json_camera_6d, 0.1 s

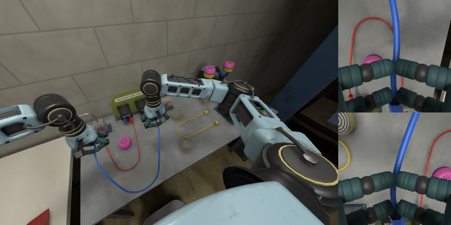R -60 54 533, 0 69 73, -88 34 -33, 0, tips 19 -6 108, 19 7 108, -19 9 109, -19 -8 109. L -289 144 448, 0 68 73, -88 34 -32, 0, tips 18 6 108, 19 -7 108, -19 -9 109, -19 9 109. Base. Camera 671, 0 -69 -73
{"right": {"position": [-0.060, 0.054, 0.533], "rotation": [0.473, 0.642, -0.604, -0.881, 0.343, -0.326], "gripper": 0.000, "thumb": [0.019, -0.006, 0.108], "index": [0.019, 0.007, 0.108], "middle": [-0.019, 0.009, 0.109], "ring": [-0.019, -0.008, 0.109]}, "left": {"position": [-0.289, 0.144, 0.448], "rotation": [0.472, 0.644, -0.602, -0.881, 0.343, -0.325], "gripper": 0.000, "thumb": [0.018, 0.006, 0.108], "index": [0.019, -0.007, 0.108], "middle": [-0.019, -0.009, 0.109], "ring": [-0.019, 0.009, 0.109]}, "base": [0.000, 0.000, 0.000]}

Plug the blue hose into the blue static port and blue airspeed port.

{"right": {"position": [-0.060, 0.054, 0.533], "rotation": [0.474, 0.641, -0.604, -0.881, 0.344, -0.326], "gripper": 0.000, "thumb": [0.019, 0.003, 0.101], "index": [0.019, -0.006, 0.097], "middle": [-0.019, -0.006, 0.096], "ring": [-0.019, 0.007, 0.096]}, "left": {"position": [-0.289, 0.144, 0.448], "rotation": [0.472, 0.644, -0.602, -0.882, 0.343, -0.324], "gripper": 0.000, "thumb": [0.019, -0.003, 0.101], "index": [0.019, 0.006, 0.097], "middle": [-0.019, 0.007, 0.096], "ring": [-0.019, -0.006, 0.095]}, "base": [0.006, -0.007, 0.000]}
